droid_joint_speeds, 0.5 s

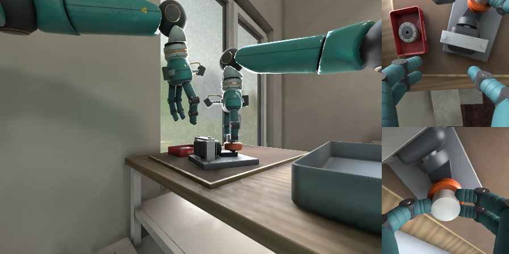R joints 124 40 -64 70 88 -102 58, 616 -48 70, 1 -1 -100, 100 -2 1, 26, tips 0 -23 129, 12 19 131, -12 21 131. L joints 139 62 -80 102 -84 84 -72, 574 85 141, 29 -9 -95, -77 -61 -17, 64, tips 0 41 146, 12 -40 146, -12 -41 147. Torso joints 253. Base. Head 8 0. Camera 173 13 112, 99 14 0, 14 -99 0

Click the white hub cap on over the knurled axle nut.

[0.00, -0.02, 0.00, -0.01, -0.01, 0.00, 0.00, 0.75, 0.000, -0.047, 0.023, 0.000, 0.042, 0.021, 0.000, 0.045, 0.021, 0.00, 0.00, 0.00, 0.00, 0.00, 0.00, 0.00, 0.49, 0.000, 0.000, 0.000, 0.000, 0.000, 0.000, 0.000, 0.000, 0.000, 0.000, 0.000, 0.000, 0.000, 0.00, 0.00]
